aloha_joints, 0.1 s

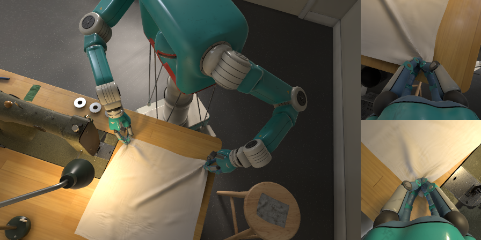R joints 74 -4 -71 69 68 -55 130, 382 235 778, 2 56 -83, 68 -62 -40, 0, tips 0 -3 124, 4 0 126, 0 6 123, -7 0 122. L joints -53 28 49 137 -94 76 -93, 152 469 800, 51 -28 -81, 16 -90 41, 0, tips 0 0 122, 5 0 125, 0 -7 122, -7 0 122. Torso joints 362. Camera 414 576 1643, -28 -34 -90, -88 47 9
[-0.921, 0.488, 0.849, 2.393, -1.632, 1.325, -1.623, 0.00, 0.000, 0.000, 0.122, 0.005, 0.000, 0.125, 0.000, -0.007, 0.122, -0.007, 0.000, 0.122, 1.294, -0.062, -1.233, 1.199, 1.186, -0.967, 2.274, 0.00, 0.000, -0.003, 0.124, 0.004, 0.000, 0.126, 0.000, 0.006, 0.123, -0.007, 0.000, 0.122, 0.362]

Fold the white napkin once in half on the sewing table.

[-0.928, 0.513, 0.917, 2.407, -1.551, 1.383, -1.649, 0.00, 0.000, -0.029, 0.094, -0.038, 0.000, 0.074, 0.000, 0.031, 0.079, 0.033, 0.000, 0.080, 1.310, -0.017, -1.198, 1.309, 1.160, -0.986, 2.357, 0.00, 0.000, 0.030, 0.092, -0.043, 0.000, 0.072, 0.000, -0.034, 0.077, 0.033, 0.000, 0.079, 0.361]
